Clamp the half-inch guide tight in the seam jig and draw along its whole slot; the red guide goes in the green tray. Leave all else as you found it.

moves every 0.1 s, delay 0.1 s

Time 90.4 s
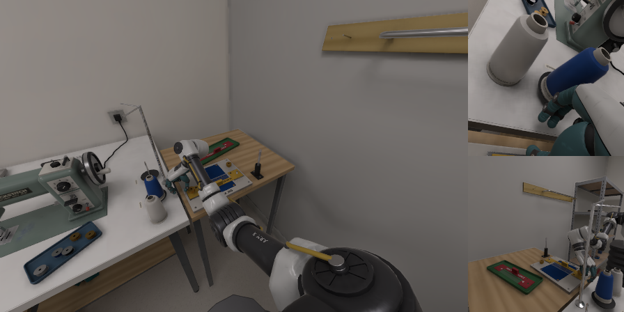C535 R437632377501600500402501479033t520527623i523574626m506574625r490540566l478539559e494604316 E462535

R524499502t494493501
R522499489t498491501
R513499480t501491501
R502499474t505494501
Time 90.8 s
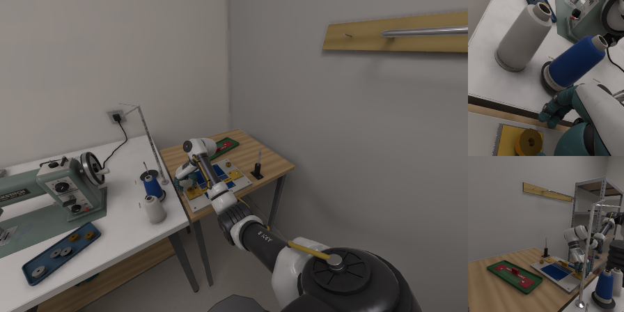C535 R444632377500600501402501479039t508520624i523574626m506574625r490540566l478539559e499606317 E462535

R490499477t506498501
R480499483t507502501
R475499494t505507500
R475499506t502511500
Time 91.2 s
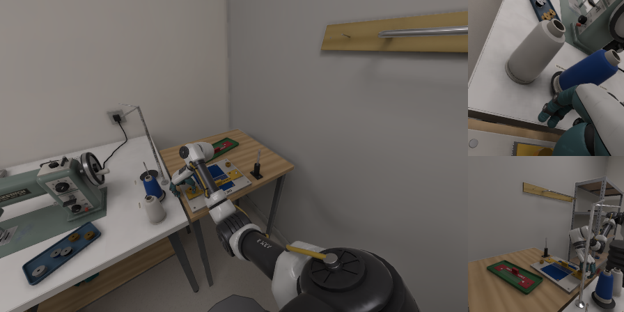C535 R441632370501600501402501479050t517510625i523574626m506574625r490540566l478539559e498611313 E462535

R484499517t498511499
R496499524t493508499
R509499522t491503499
R519499514t492498500
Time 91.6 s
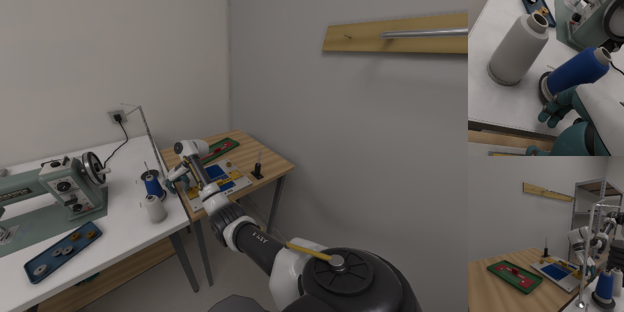C535 R437632377501600500402501479033t519526623i523574626m506574625r490540566l478539559e494605316 E462535

R524499502t494495501
R522499489t498492501
R515499485t501492501
R506499488t505493501
